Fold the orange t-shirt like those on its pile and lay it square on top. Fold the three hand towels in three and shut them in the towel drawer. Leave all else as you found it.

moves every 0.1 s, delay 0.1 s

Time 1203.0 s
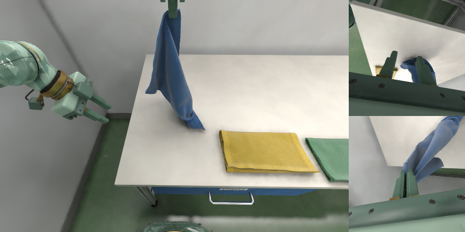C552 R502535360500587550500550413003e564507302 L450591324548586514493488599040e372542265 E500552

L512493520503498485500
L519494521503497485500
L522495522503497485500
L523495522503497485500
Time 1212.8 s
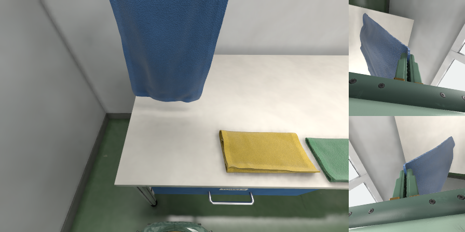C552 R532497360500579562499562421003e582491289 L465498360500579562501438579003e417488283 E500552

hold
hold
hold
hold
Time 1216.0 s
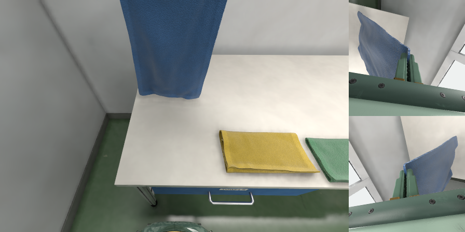C552 R535513370501574567499567426003e588502295 L468514370500574567501433574003e415496289 E500552

R500516478496500500500 L499515479496500500500
R500516479496500500500 L499516479496500500500
R500519477495500500500 L499518477495500500500
R500521476495500500500 L499521476495500500500
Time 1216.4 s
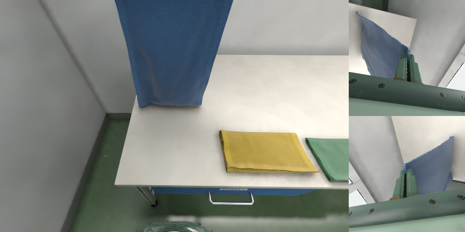C552 R534520361501578563499563422003e593504294 L468521361501578563501437578003e410496287 E500552

R500523476495500500500 L499523476495500500500
R500523476495500500500 L499523476495500501500
R500523476494500500500 L499523476494500501500
R500523475494500500500 L500523476494500500500
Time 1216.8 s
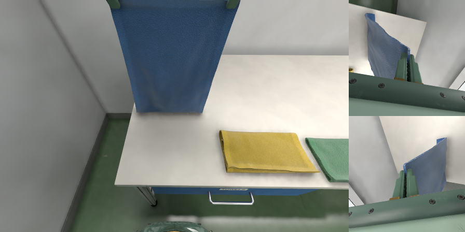C552 R534530351500582557499557418003e598507293 L468531351500582557501443582003e405497285 E500552

R500523475494500500500 L499523476494500500500
R500523476494500500500 L499523476494500500500
R500523476493500500500 L499523476494500500500
R500524476493500500500 L499524476493500500500
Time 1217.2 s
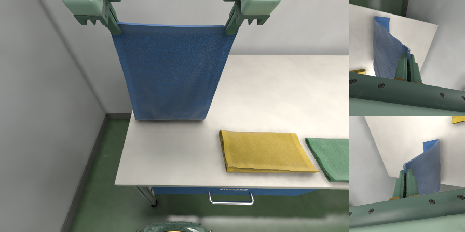C552 R534540341500587550499550413003e601511293 L468541341501586550501450586003e402499283 E500552

R500523476494500499500 L499523476493500501500
R501523476494500499500 L499523476494500501500
R501523475493500500500 L499523476494500500500
R500524475493500500500 L499524476493500500500
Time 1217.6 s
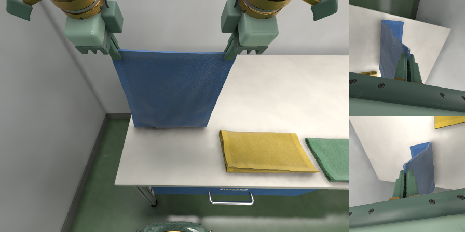C552 R534551331500590543499543410003e603515294 L467551331500590543501457590003e399500283 E500552

R500523476494500500500 L499523476493500500500
R500523476493500500500 L499523476494500500500
R500522476493501500500 L499523476494500501500
R500523476493501500500 L499523476494500501500
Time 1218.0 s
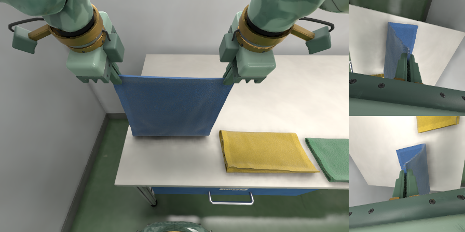C552 R534561321500594534499534406003e605520294 L467562321500594534501466594003e398503283 E500552

R500523476493500500500 L499523477493500500500
R501523477492499500500 L499523477492500500500
R501524477492500500500 L499524477491500500500
R500524477492500499500 L499524477492500501500
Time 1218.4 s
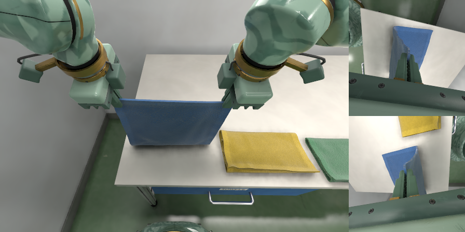C552 R534571311500597524499524403003e606527295 L467572311500597524501476597003e397506285 E500552

R500523477492500499500 L499523477492500501500
R500523476491500500500 L499523477492500500500
R501524476491500500500 L499523477492500500500
R501524477491500500500 L499523477492500500500
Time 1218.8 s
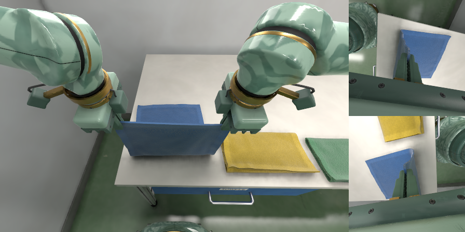C552 R534581301500599513499513401003e606534296 L467582302500599513501487599003e397510287 E500552

R500523477492500500500 L499523477492500500500
R500523477492500500500 L499524477491500500500
R500523477492500500500 L499524477491500501500
R501522478492500500500 L499521478492500501500
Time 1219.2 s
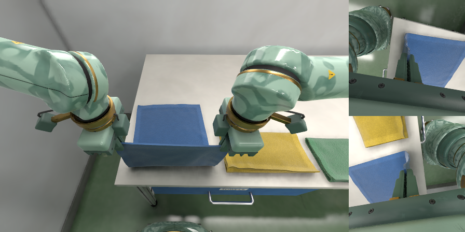C552 R534591292500600502499502400003e606542297 L467592292500600501501499600003e398516290 E500552

R501513486495500500500 L499513487
L500505495
R500500499499500499500
hold
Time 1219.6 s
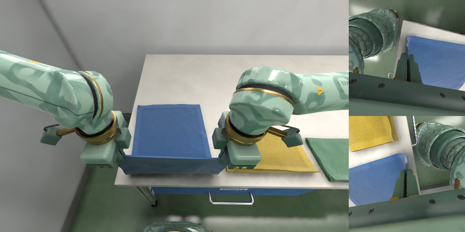C552 R534595288500600497499497400003e606546296 L467596289500600497501503600003e399518292 E500552

hold
hold
hold
R501507504497499500500 L500506501497499500500
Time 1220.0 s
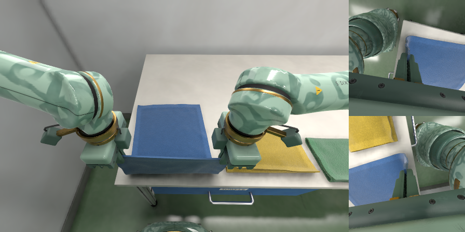C552 R534595288500600497499497400003e605546296 L467596288500600497501503600003e399518292 E500552

R501514508494497500500 L500513501494498500500
R501517510493497500500 L500517502493497500500
R501516510493497500500 L500516502493496500500
R500514511494498499500 L500514506493498500500
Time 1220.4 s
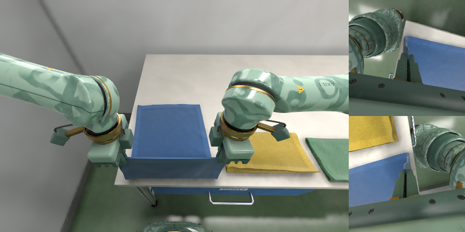C552 R534601291500599487503487401003e606549295 L467602289500599487496513599003e399524293 E500552

R500512512494499499500 L500511510494499500500
R500511514494499500500 L499511513494500500500
R500511514495500500500 L499511513494500500500
R499511513495500499500 L499510513495500500500
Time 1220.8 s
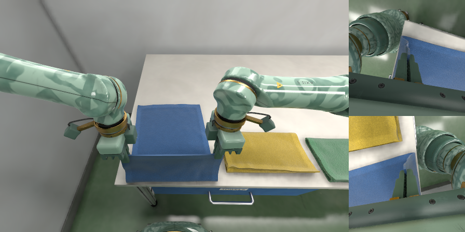C552 R534607297501598479504479402003e605552296 L467607293501598478496522597003e400528295 E500552

R499510513494500499500 L499510513495500500500
R499510513494500500500 L499511514494500500500
R500511513494500500500 L500511514494500500500
R500512513495500500500 L500511513495500500500
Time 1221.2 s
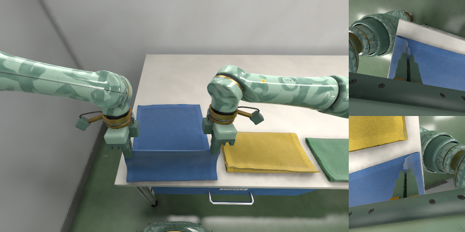C552 R533611302501595470504470405003e602554298 L467612299501595470496530595003e402533297 E500552

R499512513495500500500 L499511512495500499500
R499512513495500500500 L499512512495500499500
R499512513495500499500 L499512512495500500500
R500512512495500499500 L500512513495500500500
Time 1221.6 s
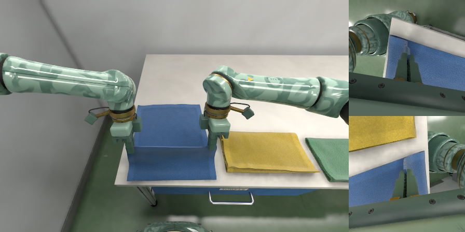C552 R533617308502593462504462408003e598556299 L466617304502593462496538593003e404538299 E500552

R500512512495500500500 L500512512495500500500
R499512512495500500500 L499512512495500500500
R499513511496500500500 L499513511495500500500
R499514511496500500500 L499513511496500500500
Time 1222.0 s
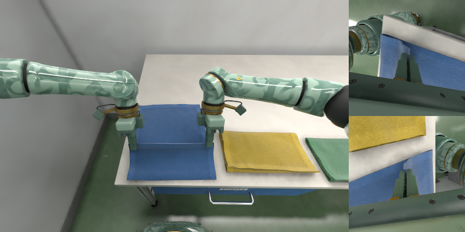C552 R533622313502589455504455411003e592558301 L466623310502589455496545589003e409543301 E500552

R500513510496500500500 L500513510496500500500
R500507506 L500508506
R500502502
hold
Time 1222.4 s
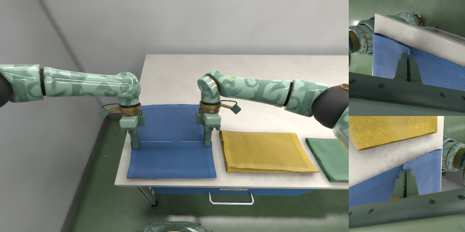C552 R533626315502588452504452412003e589559302 L466627312502588452496548587003e412546302 E500552

hold
hold
R501500499499500500525 L500500500500500500525
hold
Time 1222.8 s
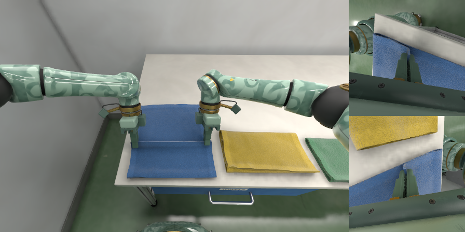C552 R533626315502588452504452412024e589559302 L466627313502588452496548588021e411546302 E500552

L500499499
hold
R499499500
hold
hold
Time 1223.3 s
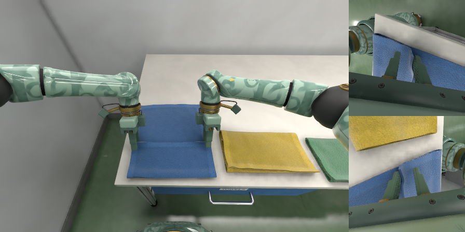C552 R533626315502587451504451413028e589559302 L466626312502588452496548588028e411546302 E500552

hold
R500501507504500500500 L500501507504500500500
R499503514509500500500 L499503514508500500500
R499504517511500500500 L499504517511500500500
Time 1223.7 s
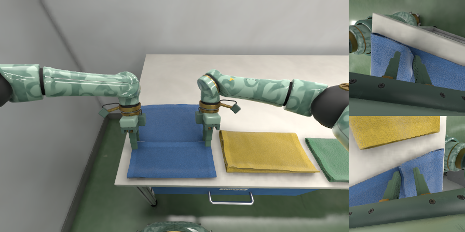C552 R532626318502590457504457410028e589559302 L465627315502590457496543590028e411546302 E500552

R499504517511500500500 L499504517511500501500e499495500
R499501516509500501500 L499501517509500501500e501494501
R499499516507500501500 L500499516508500500500
R499498516507500500500 L500498516507500500500
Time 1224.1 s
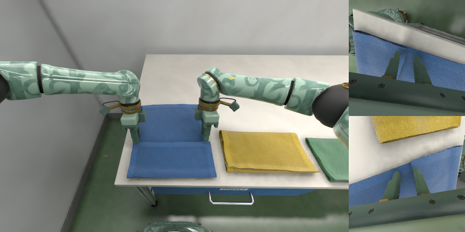C552 R532627326501595469504469405028e589558302 L465628323501595469496531595028e411544302 E500552

R499499515507500500500 L499498515506500500500
R499499515507500500500 L499498515506500500500
R499498514506500500500 L499499514506500500500
R499498508 L500499508504500500500
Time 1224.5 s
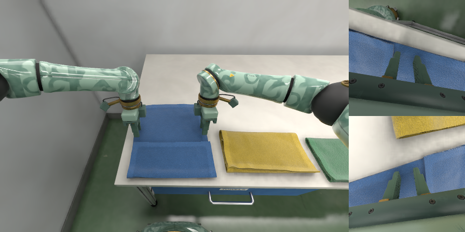C552 R532627332501598478504478403028e588557303 L465627329501597477496523597028e411544302 E500552

L500499503
hold
hold
R500497510502500501506 L499497509502500500506
R499494520504500501500 L499494519504500500500
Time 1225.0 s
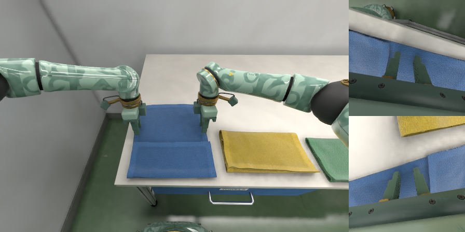C552 R532627333501598479504479402030e587557303 L465627330501598479496521598028e412544302 E500552

R498493524504500500500 L499493524504500500500
R498493524504500500500 L499493524504500500500
R499493524504500500500 L499493525504499500500
R498494524505500500500 L499494524504500500500
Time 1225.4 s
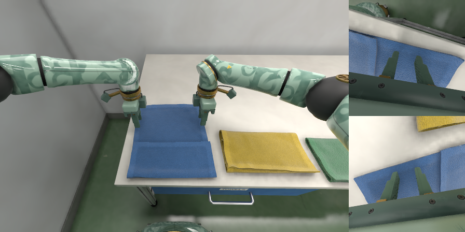C552 R531624344501599484504484401034e583555305 L464624341501599485496515599034e415543303 E500552

R498497526505500500500 L499497526504500500500
R497501526504501500500 L499502527504501500500
R497504526503501500500 L500504528504501500500
R496504526503501500500 L500504529504501500500
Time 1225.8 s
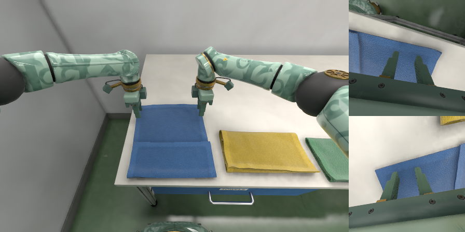C552 R530623355501599490503490401034e575554307 L463624352501599490497510599034e421546305 E500552

R496504527504501500500 L499504529504501500500
R497503525504501500500 L499503527504501500500
R498502515 L500502517
Le507498501
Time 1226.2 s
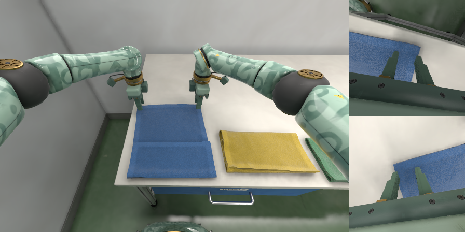C552 R529625365500600494502494400034e564555307 L463626363501600494498506600034e429550306 E500552

hold
R500499499501500500500
hold
hold
